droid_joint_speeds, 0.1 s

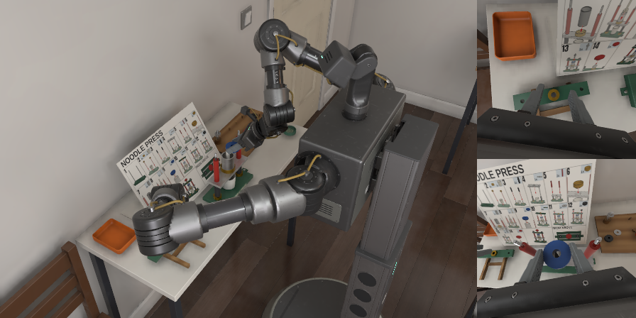R joints 120 -15 -125 134 -73 -39 49, 468 -27 221, 70 14 -70, 20 -98 0, 49. L joints 92 55 -120 118 -39 -28 -59, 520 312 86, 45 -17 -88, -35 -94 0, 48. Torso joints 744. Base. Camera -260 1092 1322, 40 -64 -66, -85 -53 -1

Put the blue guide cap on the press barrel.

[-0.07, 0.11, 0.03, -0.20, 0.08, 0.02, -0.32, 0.65, 0.00, 0.02, 0.00, 0.02, 0.01, -0.01, -0.01, 0.56, 0.000, 0.000, 0.000, 0.00]
